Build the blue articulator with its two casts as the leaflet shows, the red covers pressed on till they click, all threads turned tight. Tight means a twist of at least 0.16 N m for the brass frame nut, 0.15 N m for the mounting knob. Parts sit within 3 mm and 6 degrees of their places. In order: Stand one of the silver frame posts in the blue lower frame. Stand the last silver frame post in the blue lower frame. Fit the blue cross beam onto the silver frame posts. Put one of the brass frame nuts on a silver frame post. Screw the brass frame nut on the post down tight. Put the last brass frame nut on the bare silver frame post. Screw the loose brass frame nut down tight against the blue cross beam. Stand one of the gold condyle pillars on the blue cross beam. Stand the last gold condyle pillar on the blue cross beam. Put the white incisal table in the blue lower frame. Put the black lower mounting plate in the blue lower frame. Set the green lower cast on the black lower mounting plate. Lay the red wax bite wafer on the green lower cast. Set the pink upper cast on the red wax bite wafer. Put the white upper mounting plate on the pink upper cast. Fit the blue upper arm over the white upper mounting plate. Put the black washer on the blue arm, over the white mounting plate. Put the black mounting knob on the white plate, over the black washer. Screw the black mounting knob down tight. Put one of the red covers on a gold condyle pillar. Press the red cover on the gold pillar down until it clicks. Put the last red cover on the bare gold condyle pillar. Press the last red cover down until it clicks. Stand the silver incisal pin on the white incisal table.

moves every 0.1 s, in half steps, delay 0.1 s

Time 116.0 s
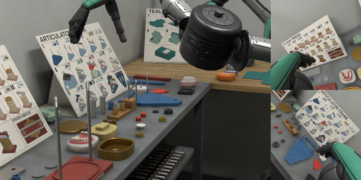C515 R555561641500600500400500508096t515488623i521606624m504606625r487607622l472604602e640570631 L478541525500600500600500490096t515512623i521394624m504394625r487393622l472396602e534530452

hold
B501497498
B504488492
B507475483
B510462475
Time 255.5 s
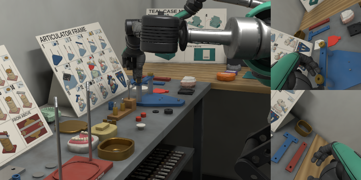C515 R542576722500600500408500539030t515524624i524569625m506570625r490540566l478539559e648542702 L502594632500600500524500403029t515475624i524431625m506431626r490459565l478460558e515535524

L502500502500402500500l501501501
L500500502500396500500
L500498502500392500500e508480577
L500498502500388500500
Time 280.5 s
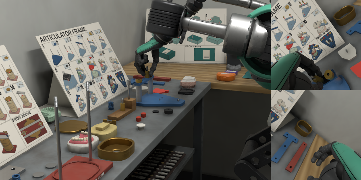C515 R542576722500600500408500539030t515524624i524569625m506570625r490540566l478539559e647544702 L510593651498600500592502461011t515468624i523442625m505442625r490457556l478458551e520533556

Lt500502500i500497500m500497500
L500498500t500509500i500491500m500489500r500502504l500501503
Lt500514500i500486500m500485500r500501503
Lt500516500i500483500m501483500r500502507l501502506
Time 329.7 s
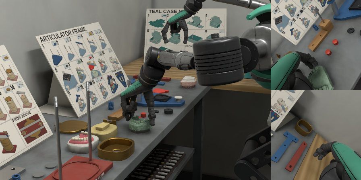C515 R542576722501600500408501538068t515505624i524588625m507589626r490540565l479539559e647543702 L503611568505600496569494428076t515499625i524408626m506409625r490460566l479461560e541546472

L500510500t500497500i500504500m500505500
L500504500t500497500i500504500m500505500
Lt500497500i500504500m500505500
Lt500497500i500504500m500505500
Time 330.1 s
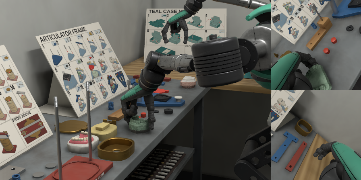C515 R542576722501600500408500538068t515505624i524588625m507589626r490540565l479539559e647543702 L503613568505600496569494428068t515496625i524412626m506415625r490460566l479461560e541546472

Lt500497500i500499500m500505500
Lt500496500m500505500
Lm501500500
Lt500494500i500505500m500503499r500500499l500499499
Lt501486499i499509500m500508498r500500497l501500497
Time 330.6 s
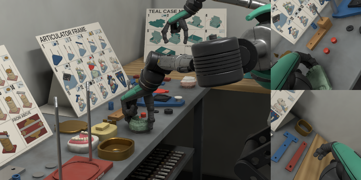C515 R542576722501600500408500538068t515505624i524588626m507589626r490540565l479539559e647543702 L503613568504600496569494428064t515493625i524412626m506417626r490460566l479461560e541546472

Lt501479498i499512499m500512497
Lr500500497l501500497
L500496500t501478497i500512499m500513497r500500497l501500497
L500494500m499513498r500500497
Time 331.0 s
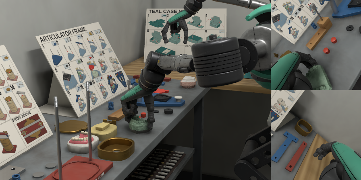C515 R542576722501600500408501538068t515505624i524588626m507589626r490540565l479539559e647543702 L503613568505600496569494428060t515492624i524415625m507419625r490460562l479461556e541546472

L500486500r500500497l500500498
L500476500r500500497l500500498
L500456500
L502440502500498500500r500499497l500499498
